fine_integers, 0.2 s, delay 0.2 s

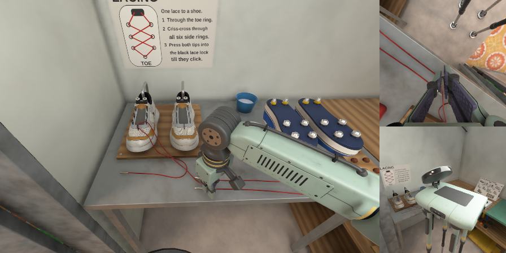R 463 -161 43, 0 -1 -100, -37 93 0, 5. Base. Head -17 41. Camera 237 -25 517, 72 -22 -66, -29 -96 0
46261,-16058,4295,5850,-30810,86,462,0,0,0,-2986,7215

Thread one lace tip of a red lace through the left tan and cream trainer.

52619,-9122,4828,1847,-31362,-69,6,-4,3,-1,-2981,7214
